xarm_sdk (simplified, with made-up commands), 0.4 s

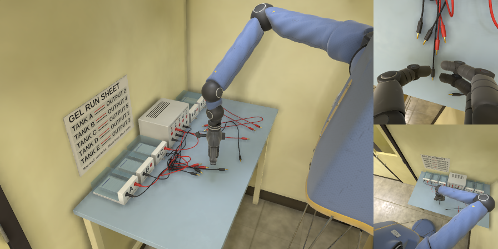R 613 -183 64, 0 0 -100, 42 -91 0, 17, tips 0 -21 159, 15 19 160, -15 19 160. Base. Camera 136 843 1016, 43 -71 -55, -86 -51 -2
arm.set_servo_cartesian([612.7, -182.6, 64.3, 180.0, -0.1, 24.6])
arm.set_gripper_position(96)
arm.move_thumb(0.0, -20.5, 158.9)
arm.move_index(15.2, 19.3, 160.4)
arm.move_middle(-15.2, 19.0, 159.8)
base.move(0.0, 0.0, 0.0)

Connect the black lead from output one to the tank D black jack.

arm.set_servo_cartesian([589.0, -185.3, 39.1, 180.3, 0.2, 29.0])
arm.set_gripper_position(97)
arm.move_thumb(0.0, -20.4, 158.9)
arm.move_index(15.2, 19.7, 160.0)
arm.move_middle(-15.2, 18.9, 159.8)
